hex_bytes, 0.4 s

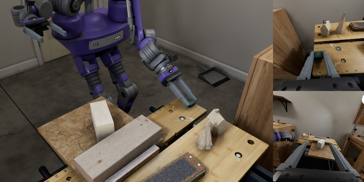R -299 342 815, 71 7 -70, -70 -7 -71, 80. L 192 551 707, 59 51 -63, -73 0 -68, 31. Camera 567, 0 58 81, 100 1 0

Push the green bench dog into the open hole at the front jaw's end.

8008008008008008000007F27FF8087F37F87F05D2
